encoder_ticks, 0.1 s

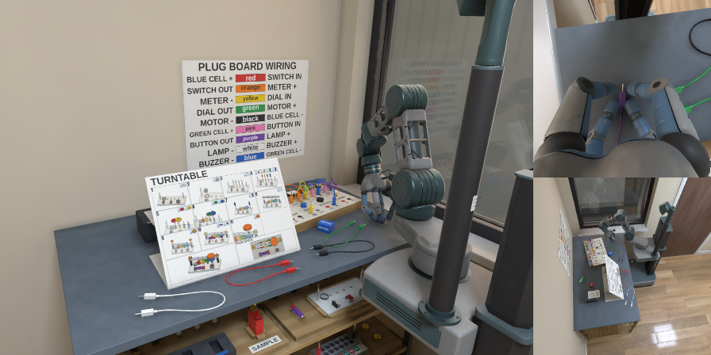R joints 24 -7 18 123 9 66 -61, 405 -152 25, -44 6 -89, 72 62 -31, 26, tips 0 -25 158, 25 0 158, 0 20 158, -19 0 158. Torso joints 555. Base. Camera -468 866 610, 81 -49 -33, -51 -86 2
2317,1964,2248,3444,2147,2796,1358,26,0,-25,158,25,0,158,0,20,158,-19,0,158,555,0,0,2048

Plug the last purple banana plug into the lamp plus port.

2327,1918,2405,3286,2238,2945,1303,30,0,-26,158,25,0,158,0,23,158,-22,0,159,555,0,0,2048
